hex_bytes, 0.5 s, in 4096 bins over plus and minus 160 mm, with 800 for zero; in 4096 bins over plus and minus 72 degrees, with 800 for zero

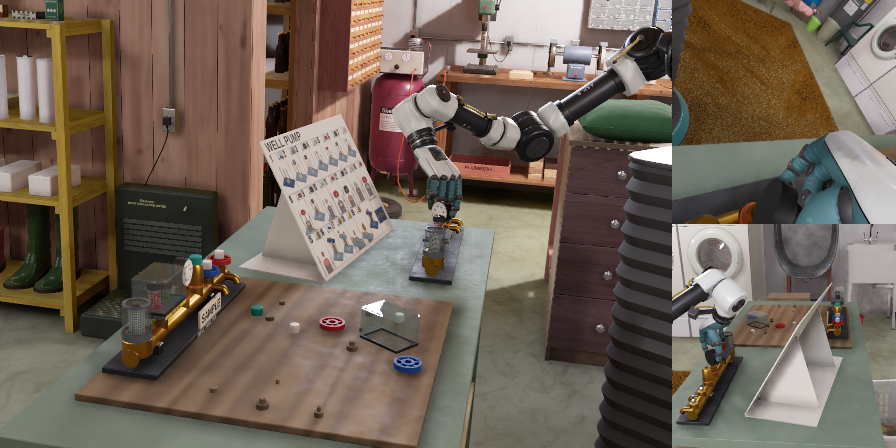R 260 492 1851, 1 100 0, 58 0 -82, 34, tips 15 13 124, 15 80 126, 7 43 74, -10 40 66, -22 39 60. Base. Camera 1482, 1 28 96, 100 -4 0

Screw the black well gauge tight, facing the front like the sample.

8017FC8027FA7F4840DA580C82A7EF80D7A87F5800800800800800800800800800800800800
